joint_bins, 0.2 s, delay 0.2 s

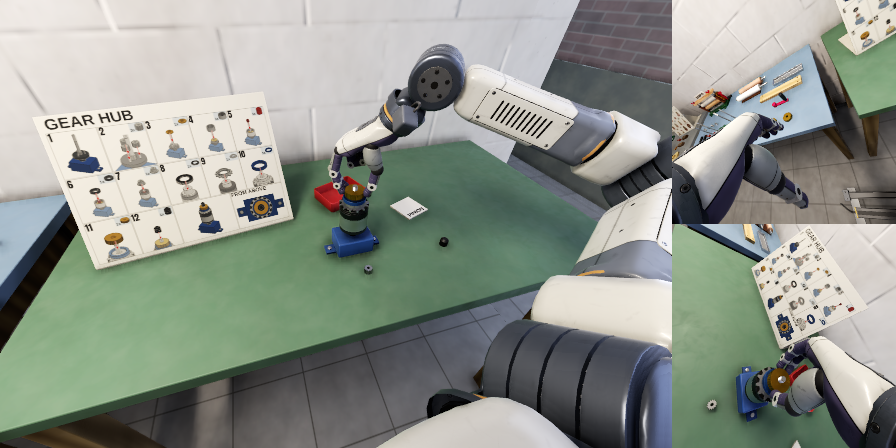R joints 138 84 -116 118 102 -70 3, 455 -333 1005, 0 -1 -100, 85 53 -1, 31, tips 15 23 124, 24 70 125, 7 69 125, -10 42 56, -22 42 51. L joints -49 82 95 110 93 -98 13, 376 500 1089, 0 0 -100, -100 0 0, 96, tips 15 12 123, 21 -106 124, 4 -106 125, -13 -107 122, -28 -104 102. Torso joints 573. Base. Head -36 41. Camera 119 -49 1293, 62 -44 -65, -58 -81 0

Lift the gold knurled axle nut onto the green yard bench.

122 106 119 97 172 100 36 44 128 128 128 128 128 128 128 128 128 128 128 128 128 128 128 128 128 128 128 128 128 128 255 128 128 128 128 128 128 128 128 128 128 128 128 128 128 128 128 128 128 128 128 128
